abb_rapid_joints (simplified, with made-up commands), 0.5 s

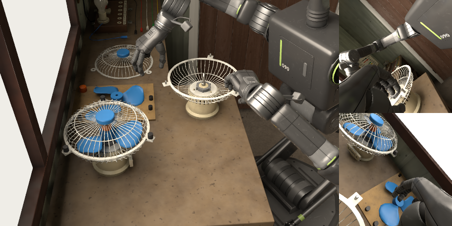R joints 127 56 -97 112 78 -78 59, 527 -231 978, -1 0 -100, 100 -2 -1, 58, tips 15 10 125, 24 83 126, 6 84 125, -10 40 66, -22 39 59. L joints 76 44 -47 115 129 -68 -48, 365 39 987, -9 -50 -86, 35 79 -50, 25, tips 15 -27 125, 21 -67 125, 5 -66 126, -12 -68 121, -27 -69 109. Torso joints 172. Base. Camera 997 760 1698, -37 -67 -64, -87 48 -1
T_ROB_R: MoveAbsJ [126.5,55.8,-97.5,112.2,78.0,-78.0,59.0], v10, fine, tool0;
T_ROB_R: g_MoveTo 58.2;
T_ROB_R: Set_thumb [15.1,10.2,124.5];
T_ROB_R: Set_index [24.0,83.3,125.7];
T_ROB_R: Set_middle [6.1,83.6,125.2];
T_ROB_R: Set_ring [-9.6,39.9,66.0];
T_ROB_R: Set_little [-21.6,39.0,59.3];
T_ROB_L: MoveAbsJ [76.4,43.8,-46.9,114.6,128.5,-68.4,-47.8], v10, fine, tool0;
T_ROB_L: g_MoveTo 24.7;
T_ROB_L: Set_thumb [15.0,-26.9,124.7];
T_ROB_L: Set_index [21.4,-66.7,125.1];
T_ROB_L: Set_middle [4.5,-66.4,125.8];
T_ROB_L: Set_ring [-12.5,-67.6,121.4];
T_ROB_L: Set_little [-27.4,-69.4,109.2];
Set_torso [172.4];
Set_base [0.0,0.0,0.0];

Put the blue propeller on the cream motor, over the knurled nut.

T_ROB_R: MoveAbsJ [118.5,51.0,-101.3,94.6,68.2,-75.0,65.2], v300, fine, tool0;
T_ROB_R: g_MoveTo 58.5;
T_ROB_R: Set_thumb [14.9,9.6,124.8];
T_ROB_R: Set_index [23.3,84.1,125.1];
T_ROB_R: Set_middle [6.2,83.4,125.2];
T_ROB_R: Set_ring [-9.6,39.9,66.1];
T_ROB_R: Set_little [-21.2,38.9,58.8];
T_ROB_L: MoveAbsJ [76.3,43.8,-46.9,114.6,128.5,-68.3,-47.8], v10, fine, tool0;
T_ROB_L: g_MoveTo 24.8;
T_ROB_L: Set_thumb [14.9,-27.0,124.7];
T_ROB_L: Set_index [21.4,-66.9,126.0];
T_ROB_L: Set_ring [-13.0,-67.2,121.4];
T_ROB_L: Set_little [-27.7,-69.4,109.0];
